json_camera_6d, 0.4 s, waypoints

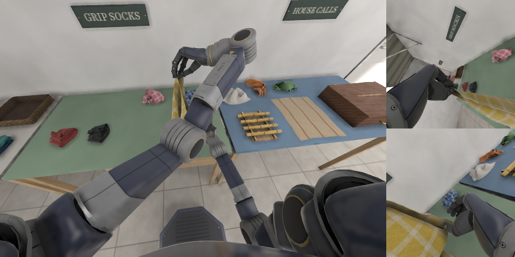R 15 -49 725, -78 -30 55, 60 -63 50, 23, tips 15 26 125, 21 66 125, 4 64 126, -12 67 121, -28 69 109. L -52 -202 491, -62 55 57, 63 78 -7, 0, tips 12 -46 123, 21 -50 126, 4 -52 126, -13 -47 122, -28 -49 109. Base. Camera 1493, 0 -61 -79
{"right": {"position": [0.015, -0.049, 0.725], "rotation": [-0.193, -0.713, -0.674, 0.595, -0.631, 0.498], "gripper": 0.023, "thumb": [0.015, 0.026, 0.125], "index": [0.021, 0.066, 0.125], "middle": [0.004, 0.064, 0.126], "ring": [-0.012, 0.067, 0.121], "little": [-0.028, 0.069, 0.109]}, "left": {"position": [-0.052, -0.202, 0.491], "rotation": [0.476, -0.315, 0.821, 0.628, 0.775, -0.067], "gripper": 0.000, "thumb": [0.012, -0.046, 0.123], "index": [0.021, -0.050, 0.126], "middle": [0.004, -0.052, 0.126], "ring": [-0.013, -0.047, 0.122], "little": [-0.028, -0.049, 0.109]}, "base": [0.000, 0.000, 0.000]}

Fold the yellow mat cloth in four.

{"right": {"position": [0.012, -0.048, 0.725], "rotation": [-0.193, -0.713, -0.673, 0.595, -0.631, 0.498], "gripper": 0.007, "thumb": [0.015, 0.035, 0.125], "index": [0.021, 0.057, 0.125], "middle": [0.004, 0.054, 0.126], "ring": [-0.012, 0.061, 0.121], "little": [-0.028, 0.060, 0.109]}, "left": {"position": [-0.052, -0.202, 0.491], "rotation": [0.475, -0.316, 0.821, 0.629, 0.775, -0.066], "gripper": 0.000, "thumb": [0.019, -0.075, 0.108], "index": [0.019, -0.030, 0.116], "middle": [0.005, -0.041, 0.121], "ring": [-0.013, -0.047, 0.122], "little": [-0.028, -0.049, 0.109]}, "base": [0.000, 0.000, 0.000]}
